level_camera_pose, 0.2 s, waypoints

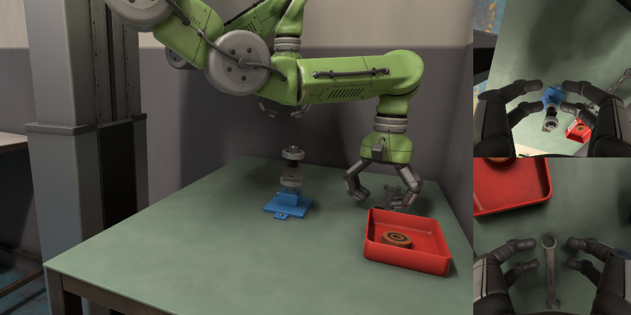R 297 244 617, 0 100 0, -83 0 56, 42, tips 18 -29 130, 18 29 130, -18 29 131, -18 -28 130. L 111 95 760, 0 100 -1, 100 0 4, 26, tips 18 21 131, 18 -21 131, -18 -20 130, -18 20 131. Base. Camera 260, 1 25 97, 100 -3 0
R574561404500600500417500556042t500500500i500500500m500500500r500500500 L528524440500600499600500504026t500500500i500500500m500500500r500500500 B500500500

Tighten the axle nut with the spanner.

R575562404500600500417500556031t500507500i500495500m500495500r500505500 Lr500500499
